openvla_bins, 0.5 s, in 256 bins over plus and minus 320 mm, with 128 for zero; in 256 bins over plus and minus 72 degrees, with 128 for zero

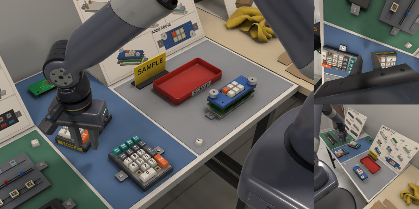R -158 85 823, 4 71 70, -98 -10 16, 28. Base. Camera 1477, 0 -75 -66

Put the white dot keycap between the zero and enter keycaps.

81 117 146 132 87 95 65 128 128 128
